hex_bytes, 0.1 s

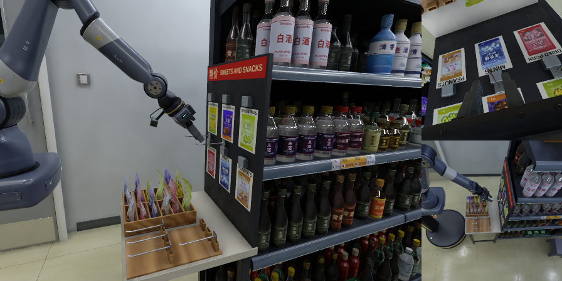R -38 165 773, 60 77 24, -37 0 93, 34. Camera 1203, 1 22 98, 100 -3 0

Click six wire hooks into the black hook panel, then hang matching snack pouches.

89A7A77CC856805803B0D
